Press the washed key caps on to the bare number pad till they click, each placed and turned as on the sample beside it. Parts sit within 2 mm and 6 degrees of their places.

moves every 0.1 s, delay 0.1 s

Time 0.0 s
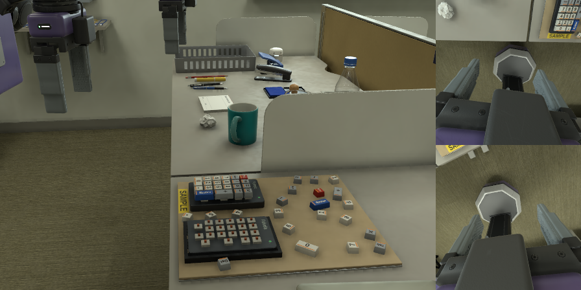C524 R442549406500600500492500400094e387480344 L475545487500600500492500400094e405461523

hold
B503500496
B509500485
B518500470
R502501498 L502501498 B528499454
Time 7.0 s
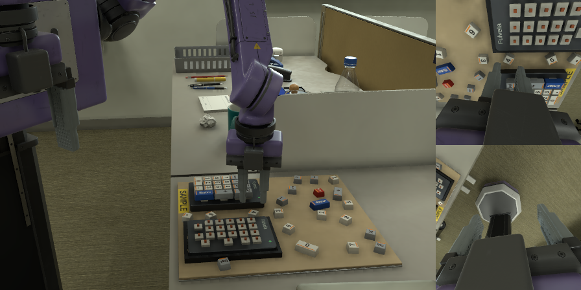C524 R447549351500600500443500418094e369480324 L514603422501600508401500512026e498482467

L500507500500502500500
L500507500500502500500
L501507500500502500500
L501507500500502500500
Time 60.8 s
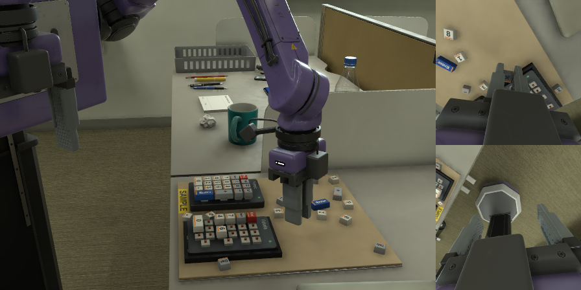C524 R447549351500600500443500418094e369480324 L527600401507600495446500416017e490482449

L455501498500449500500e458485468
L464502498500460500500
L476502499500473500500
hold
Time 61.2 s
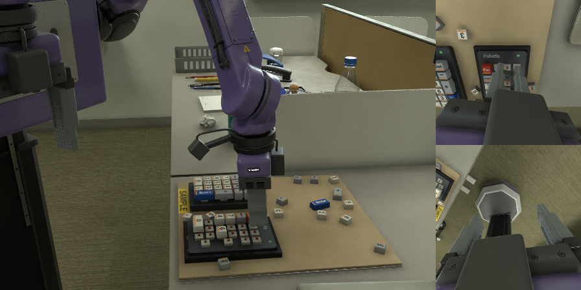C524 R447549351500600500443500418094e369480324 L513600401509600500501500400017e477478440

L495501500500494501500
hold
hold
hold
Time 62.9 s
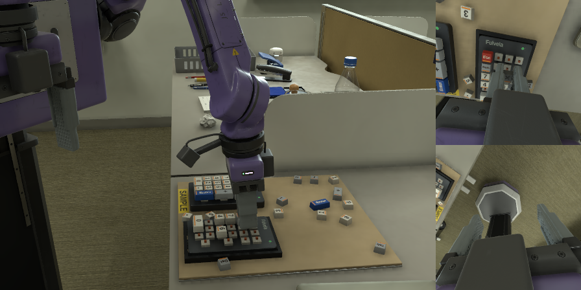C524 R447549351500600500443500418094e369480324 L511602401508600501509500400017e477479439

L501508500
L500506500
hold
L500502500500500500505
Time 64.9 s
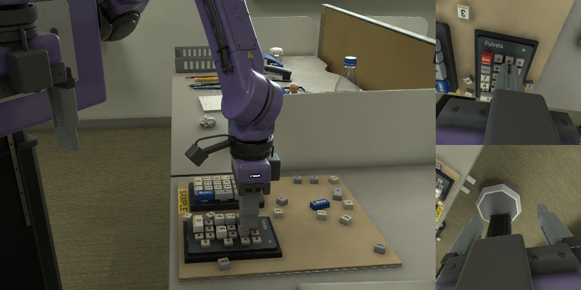C524 R447549351500600500443500418094e369480324 L511602401500600500509500400004e482480442

L500506500
L500507500
L500507500
L500509500
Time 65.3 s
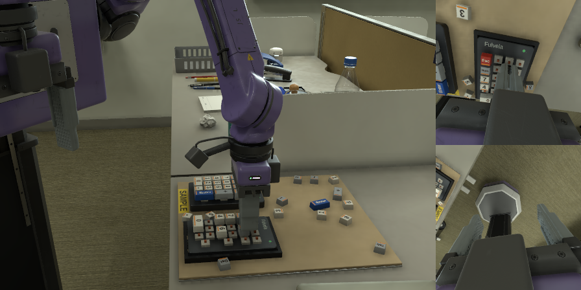C524 R447549352500600500443500418094e369480324 L511603401500600500509500400004e482481442

L500510500
L500510500
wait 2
L500501500
L502493501501500499500
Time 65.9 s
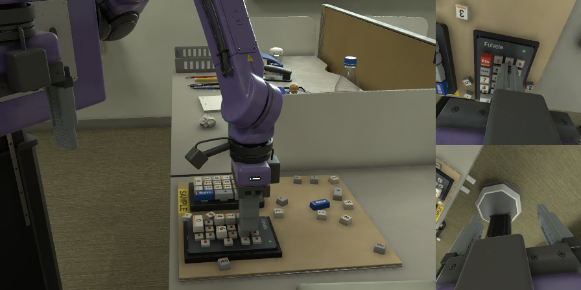C524 R447549352500600500443500418094e369480324 L511604401500600500509500400004e483481441

L510490505501502497500
L521489511500505496520
L536494520500508495500
L548500526500511496500
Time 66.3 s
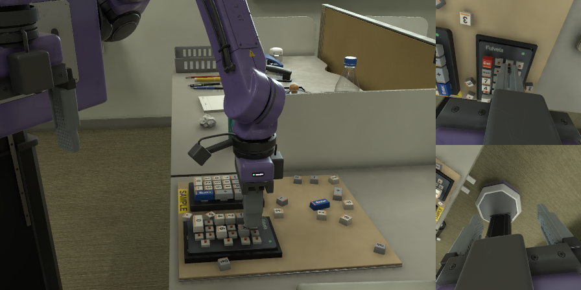C524 R447549351500600500443500418094e369480324 L515601402503600500506500400025e483479444

L558506530500513496500
L561508531500514496500
L559509531500513495500e531517527
L554509529500512495500
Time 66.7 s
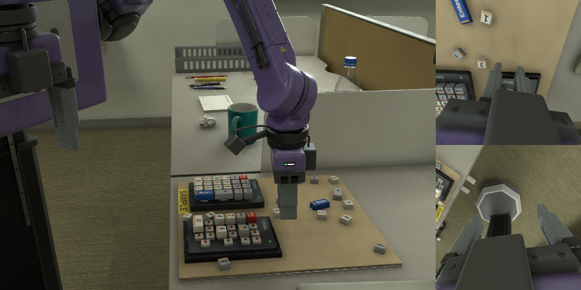C524 R447549351500600500443500418094e369480324 L534603412507600499491500400024e493484451

L545508524500510496500
L534506518500508497500
L520503510
L510501505
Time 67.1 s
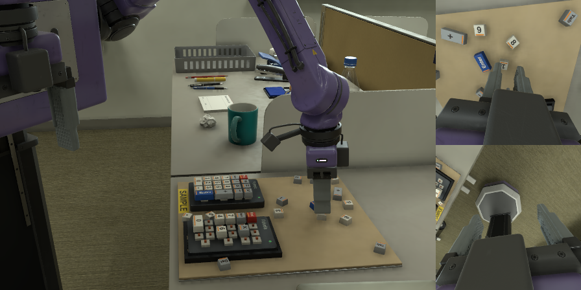C524 R447549352500600500443500418094e369480324 L548605419511599498480500402024e500488458

hold
hold
hold
hold
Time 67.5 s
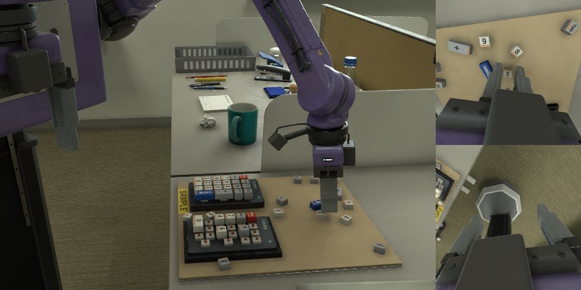C524 R447549351500600500443500418094e369480324 L550605420512599498479500402024e500489458

L498506499499498500500
L497512498499495500500
L497514499
L499510499
L500506500
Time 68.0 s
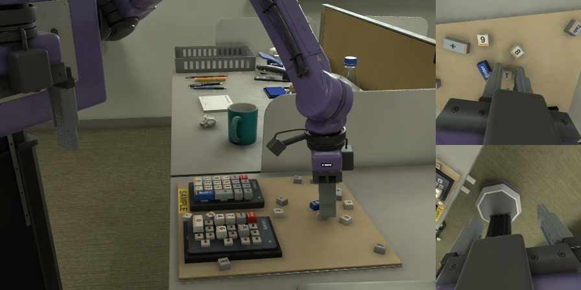C524 R447549351500600500443500418094e369480324 L549609420512599498484500401024e500491456

L500502500500500500497
L500500500500500499496
hold
L499500500500500500497
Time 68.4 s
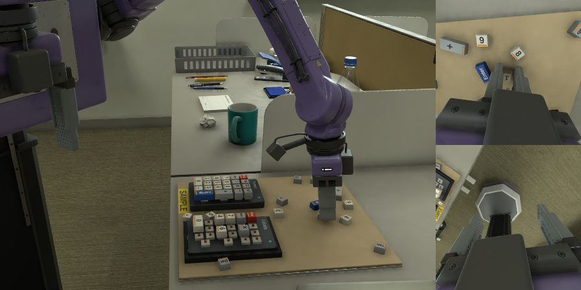C524 R447549351500600500443500418094e369480324 L549610420512599498484500401020e500491456

hold
L500500500500500500497
hold
hold
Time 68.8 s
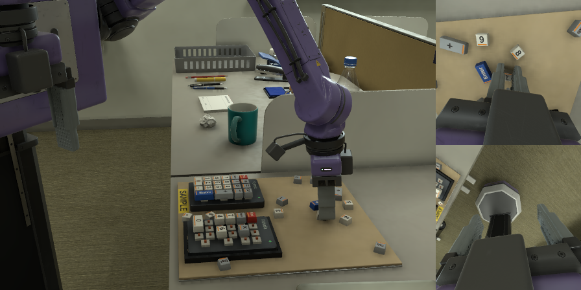C524 R447549351500600500443500418094e369480324 L549610420512599498484500401016e500491456

L500498500
L500488500
L499478500
L497471499500504500500
L493472499500509500500
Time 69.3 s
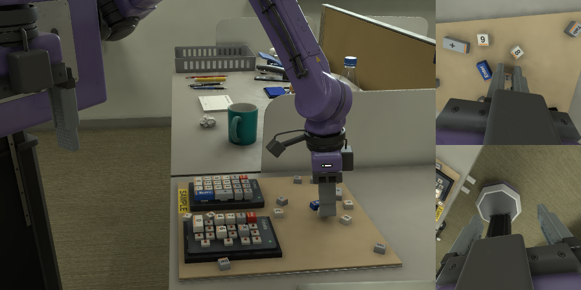C524 R447549351500600500443500418094e369480324 L549605420513599498484500401016e499487457

L488479498500517500500
L484487497500524501500
L479494496501531501500
L474497494501537501500
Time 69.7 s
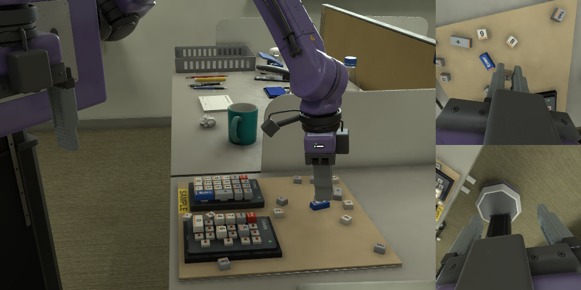C524 R447549351500600500443500418094e369480324 L545599419512599495464500407016e497482462

L470499494500542500500
L466499493500547500500e505498525
L464500493500551500500
L462500492500554500500
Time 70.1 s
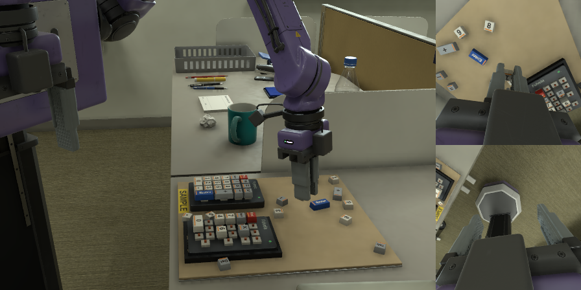C524 R447549351500600500443500418094e369480324 L535598417508599491424500435016e498481469

L461500491500556501500
L459500491500558501500
L458501491500559501500
L458501491500560500500e511514516
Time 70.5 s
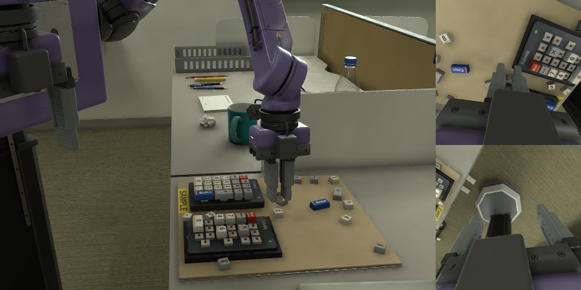C524 R447549351500600500443500418094e369480324 L522598414500599488400500494016e501484476

L459500491500559500500e511516513
L460500491500557500500
L462500492500555500500
L464500493500552501500
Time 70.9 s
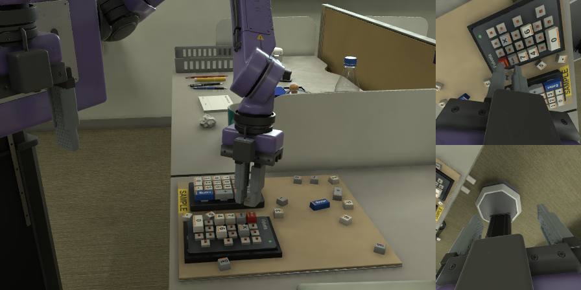C524 R447549352500600500443500418094e369480324 L508598412493599490419500558016e505488479

L466500493500548501500
L470500494500544501500
L473501495500538500500e505510493
L477501495500532500500
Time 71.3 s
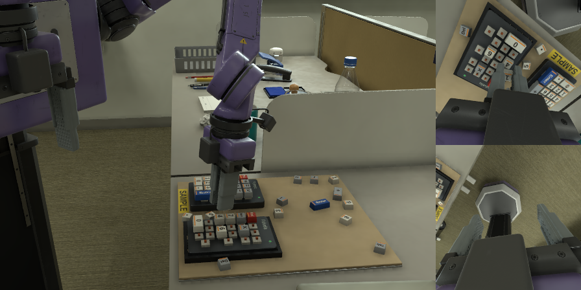C524 R447549351500600500443500418094e369480324 L497598410488599496462500592016e506492477

L483501496500524500500
L488501497500517500500
hold
hold
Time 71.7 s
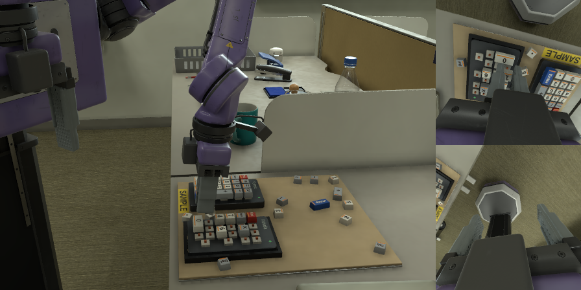C524 R447549351500600500443500418094e369480324 L491599408488599499489500599016e507494475

hold
hold
L500504501
L501508501
L501511501
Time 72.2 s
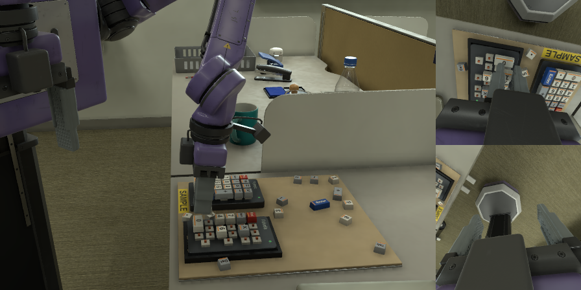C524 R447549351500600500443500418094e369480324 L491600408488599499490500600016e507494475

L501510501
L501508500500501500500
L501506500
hold
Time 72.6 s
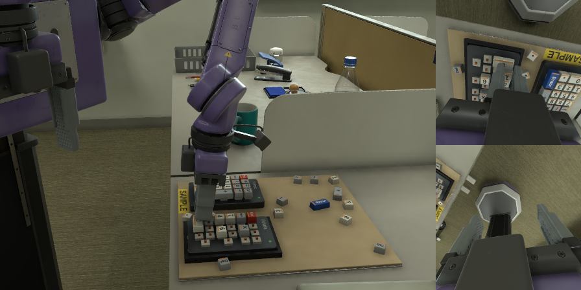C524 R447549351500600500443500418094e369480324 L491603409488599499491500600016e508496474

L500502500500500500506
hold
L500500500500500499500
L501498501500500493500
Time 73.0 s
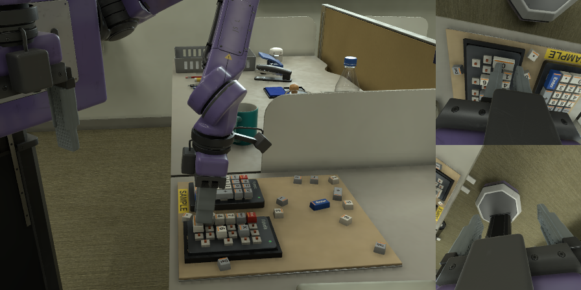C524 R447549351500600500443500418094e369480324 L492603409488599499491500600022e508496473

L503497501501500488500
L503497501501500488500
hold
hold
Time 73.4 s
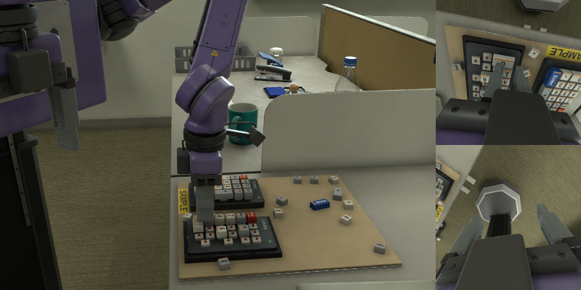C524 R447549351500600500443500418094e369480324 L492602409499600500491500600022e505491469

hold
hold
L500500500
L500500500500500500485
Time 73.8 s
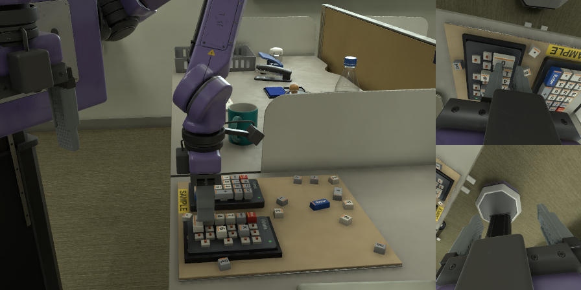C524 R447549352500600500443500418094e369480324 L492603409500600500491500600022e505491469

hold
L500500500
hold
L500501500
L500504500
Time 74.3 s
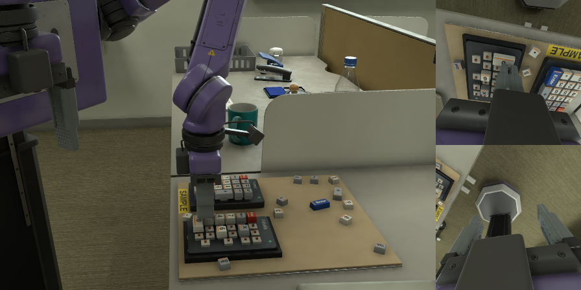C524 R447549351500600500443500418094e369480324 L492603409500600500491500600004e505491469

L500506500
L500507500
L500508500e503506498
L500510500e503508497
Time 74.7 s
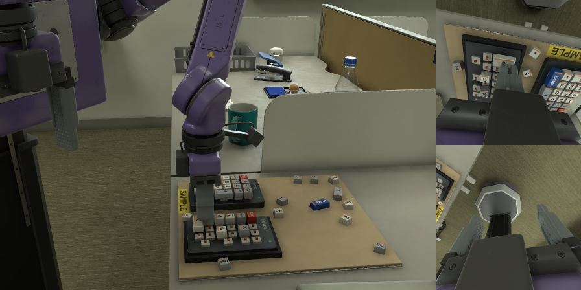C524 R447549352500600500443500418094e369480324 L492603409500600500491500600004e505491469

L500511500
hold
hold
hold
L500501500
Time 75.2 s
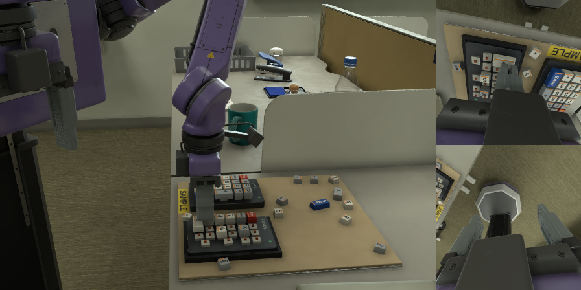C524 R447549352500600500443500418094e369480324 L492604409500600500491500600004e505492469

L501494502500500501500
L509491510500502502500
L520489521500504502523
L534493536500506502500e508507550
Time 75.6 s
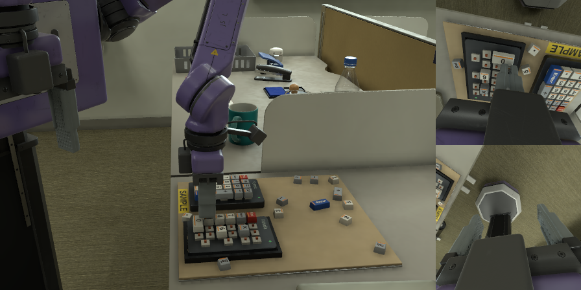C524 R447549351500600500443500418094e369480324 L495601411498600500493500600004e506491474

L546496548500508502500e507513562
L555499556500510503500e504518569
L558501559500511503500e499521568
L559503561501512502500e495523562
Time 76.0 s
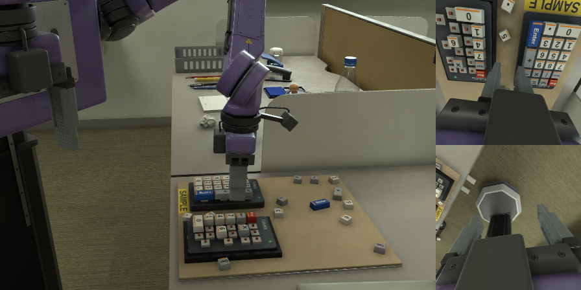C524 R447549351500600500443500418094e369480324 L512601428495600500503500600027e508496495

L558506561501511502500
L556510559501511502500
L553512554501510502500
L544511545501509501500
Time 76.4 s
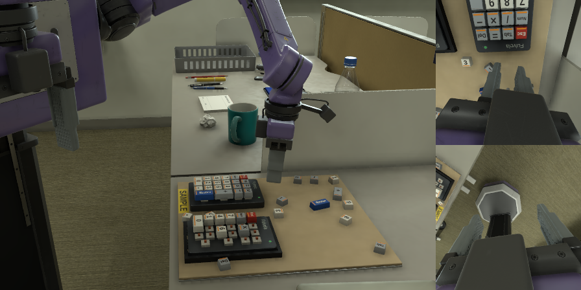C524 R447549352500600500443500418094e369480324 L531603447492600501516501599027e506504512

L533509534501506500500
L519505520501504500500
L509502509
hold
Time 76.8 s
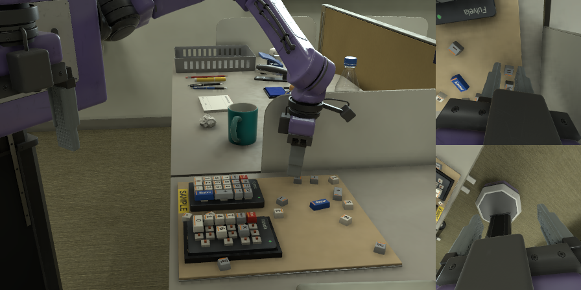C524 R447549352500600500443500418094e369480324 L539606456492600502522500598027e505507515

L501500500
hold
hold
L501509500
L501516499500499499500e504509497
